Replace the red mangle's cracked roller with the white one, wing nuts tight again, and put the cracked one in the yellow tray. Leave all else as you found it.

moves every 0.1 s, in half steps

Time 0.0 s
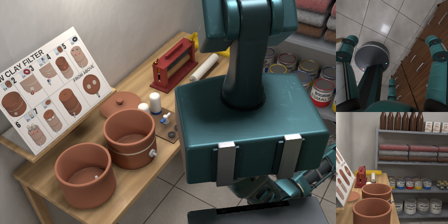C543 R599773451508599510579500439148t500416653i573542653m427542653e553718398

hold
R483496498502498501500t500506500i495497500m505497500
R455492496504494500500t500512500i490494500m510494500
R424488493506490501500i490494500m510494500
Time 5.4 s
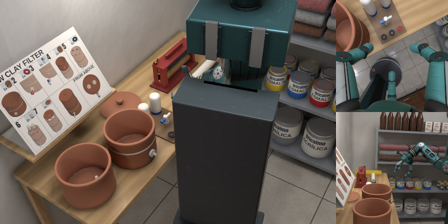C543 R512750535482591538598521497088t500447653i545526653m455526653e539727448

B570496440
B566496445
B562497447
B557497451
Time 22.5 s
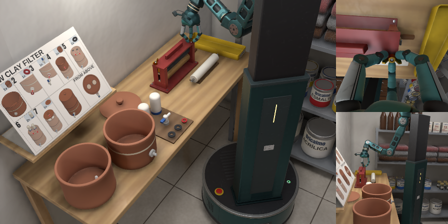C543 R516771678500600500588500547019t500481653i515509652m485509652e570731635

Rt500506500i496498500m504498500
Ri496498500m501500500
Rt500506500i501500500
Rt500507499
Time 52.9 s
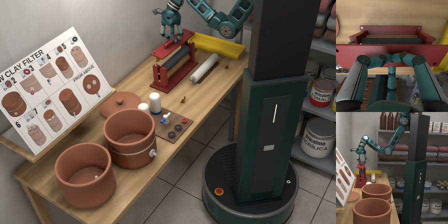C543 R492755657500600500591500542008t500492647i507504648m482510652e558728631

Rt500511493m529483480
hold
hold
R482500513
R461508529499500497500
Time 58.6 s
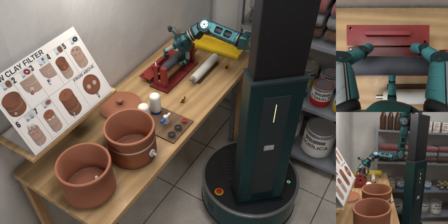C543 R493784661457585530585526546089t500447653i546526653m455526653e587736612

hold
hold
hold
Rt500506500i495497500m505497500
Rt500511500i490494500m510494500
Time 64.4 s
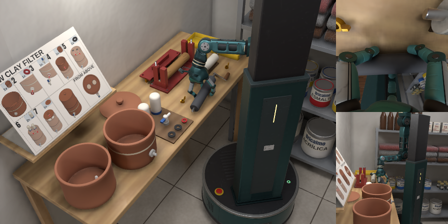C543 R527804611521598499584483552070t500459652i541524653m464521652e594736610

Rt500483499i512507498
Rt500485499
Rt500490500i504502499m498501500
R500496500t500497501m501499500
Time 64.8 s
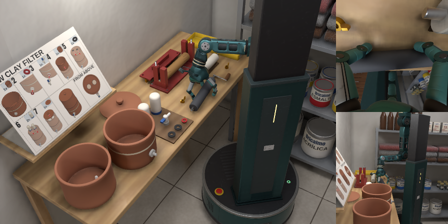C543 R527804611520598499584483552096t500443651i552530651m455526652e595736610

R500476500t500509501i491495501m508495499
R497452501502500501500t500519499i480489499m517490497
R495438509505494507500t500527496i469482496m527484493
R492440518508486514500t500499500i500500501m493504501
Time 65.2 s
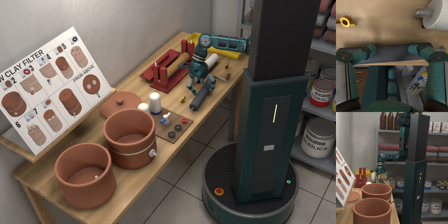C543 R526797611520598500584483552073t500454652i541524652m465520651e596736610

R484454530512478520500
R477468538513474521500i515509502
R472478542516472520500
R472482542516472520500
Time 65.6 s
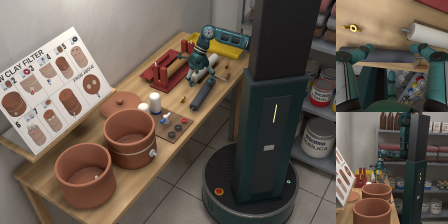C543 R522788619503599512575490565086t500448652i545526652m456526653e597736609

R473484540518470521500
R476488539519470520500
R476490539518468517500
R475490541517468514500
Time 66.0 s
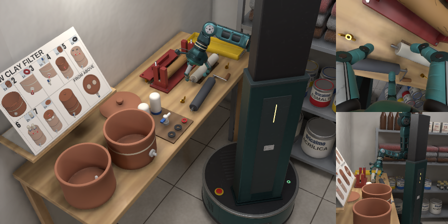C543 R517785627487597522563491577088t500448652i545526652m455526653e597736608

R472490542517468514500
R471492544518466512500
R472494546517466511500
R470494550516466509500
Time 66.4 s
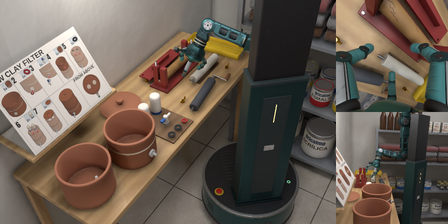C543 R510783637470591529541485590088t500448652i545526652m455526653e594736608

R465496556515464506500
R461498558514464503500
R464504553510472499500
R471510544506480497500
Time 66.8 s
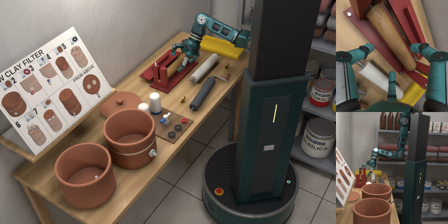C543 R502783648461587529519477596088t500448652i545526652m455526653e584736614

R484508525504488497500
hold
R500500500500500500500
hold
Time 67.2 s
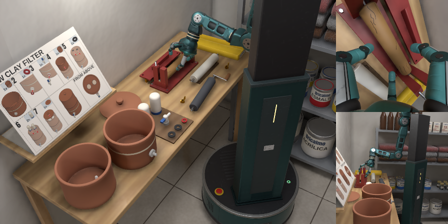C543 R500784651460587528513476596088t500448652i545526652m455526653e580736616

hold
R495520502
R491542504
R489556508
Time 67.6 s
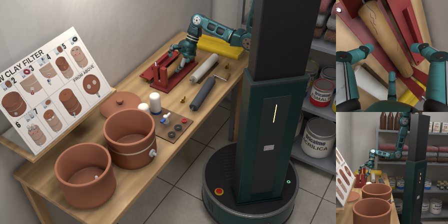C543 R499788652460588528514476596088t500448652i545526652m455526653e580736617

R489556508
R490548506
R493536505
R496520503
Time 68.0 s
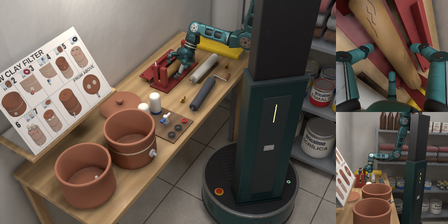C543 R497797653460587528514476596088t500448652i545526652m455526653e577735618

hold
hold
hold
Rt500506500i495497500m505497500
Rt500511500i490494500m510494500
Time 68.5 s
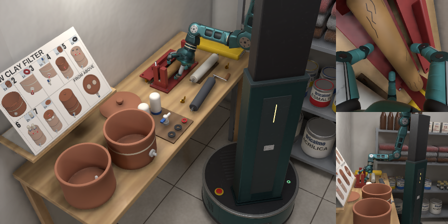C543 R497799653460587528514476596086t500449652i545526652m455526653e577735618

Rt500512500i490494500m510494500
Rt500512500i490494500m510494500
R500500500t500512500i501500500m511494500
Rt500505500i499499500m504498500
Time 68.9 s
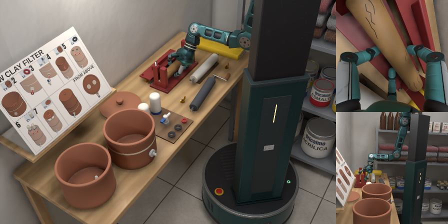C543 R497799654460587528514476596064t500462652i537522653m466520653e577735618

Rt500503499i491495498m506496498
Rt500509496i479488494m514492494
Rt500519492i468482487m525486487
Rt500518492i468482486m523487488
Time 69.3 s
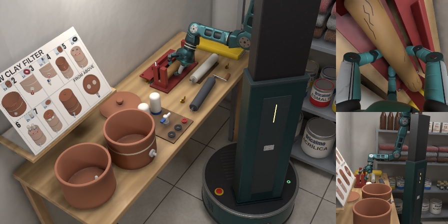C543 R496799654460587528514476596049t500471650i535520652m475514650e577735619

Rt500519492i465480484m524486487
Rt500516494m522488489
R501490498
R501476498m519489490
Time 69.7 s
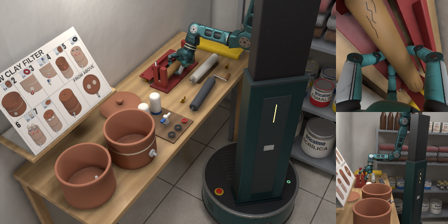C543 R497799653461588528514476596040t500478648i536521652m481511648e577735619

R500456500
R500440500t500512495i464479484
R500432500t500511495i465480485m518490491
R501426498
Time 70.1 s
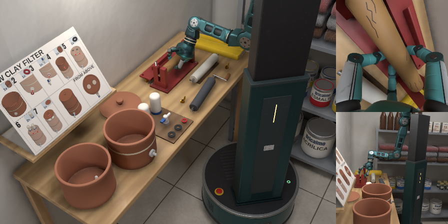C543 R497791653461588528514476596040t500479649i536521653m482511648e577735618

R500424500t500510495i466480486m516491491
R500428500t500509496i467481487m515491492
R500434500i468482487
R501442498t500508496m514492492
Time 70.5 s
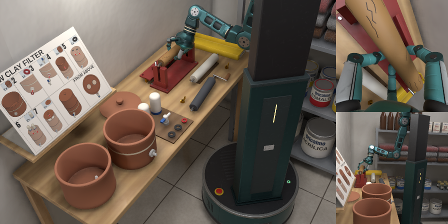C543 R497775653460588528514476596040t500478649i536521653m481511649e576735619

R500458500i469482488m513492493
R500478500t500508497i470483488
hold
hold
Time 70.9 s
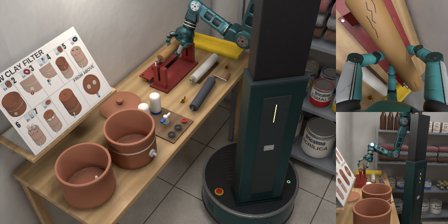C543 R497770653461588528514476596040t500478649i536521653m481511649e575735620

R520478493500508500500
R543460487496518500500t500507497i471483489m512493494
R564454496494528499500t500506497i472484489m511493494
R576458512491534500500i472484490
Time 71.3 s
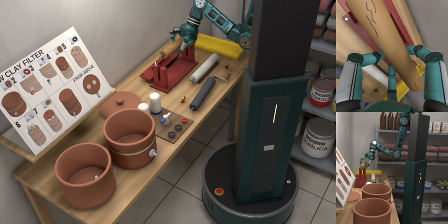C543 R504764652464589530524478595041t500478649i536521653m481511649e579736618

R575472530489538499500m511494495
R568486542490538497500
R557500550490538497500
R549506552490540497500t500507497m512493494
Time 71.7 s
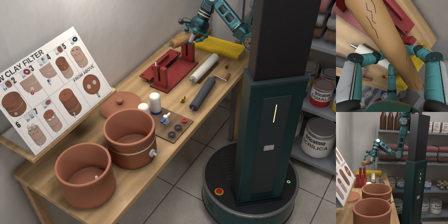C543 R517761659472591531545484588041t500478649i536521653m481511649e583736616

R545510552492540498500
R541510550492538498500
R541512550492538498500
R538514551492538498500
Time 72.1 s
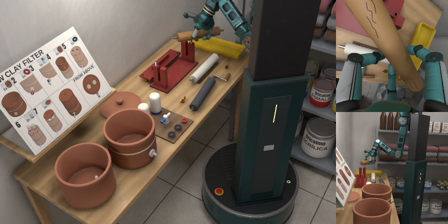C543 R527764671484594530571490570041t500478649i536521653m481511649e584736617

R536518552490538497500
R534518551490538497500
R533520552492538498500
R533520552493538496500
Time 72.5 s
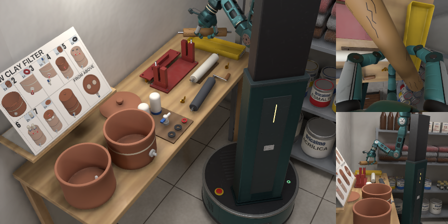C543 R535769682493596526587493549041t500478649i536521653m481511649e583736621

R533524552493538496500
R531526556492538498500
R533530557492538498500
R533534561492538498500
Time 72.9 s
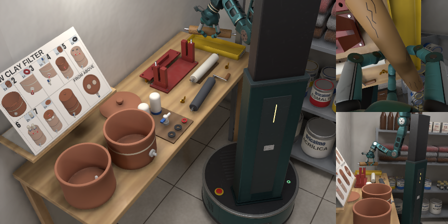C543 R542775693502598520597493524041t500478649i536521653m481511649e582735627

R535544565492538498500
R533550564492536498500
R526550548495528497500
R515542531496518498500
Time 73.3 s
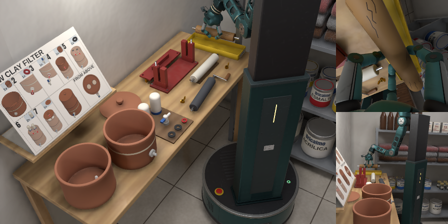C543 R548785705507599512600493501041t500478649i536521653m481511649e581732636

R507524513500508500500t500506497
hold
R501496498503500499500
hold
